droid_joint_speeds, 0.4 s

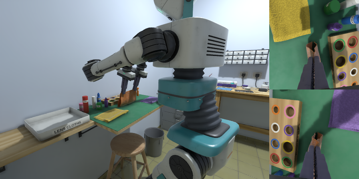R joints 92 28 -97 95 80 -71 -35, 532 -64 120, 25 14 -96, -93 -24 -28, 3. L joints 69 23 -70 103 57 -100 -5, 497 69 120, 29 0 -96, 93 24 28, 3. Torso joints 328. Base. Camera -274 572 336, 77 -61 -21, -62 -78 -1

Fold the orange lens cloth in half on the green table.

[-0.03, 0.14, -0.05, 0.34, -0.18, 0.03, 0.24, 0.97, -0.07, 0.00, -0.07, 0.23, -0.10, -0.06, 0.20, 0.97, 0.000, 0.000, 0.000, 0.000]
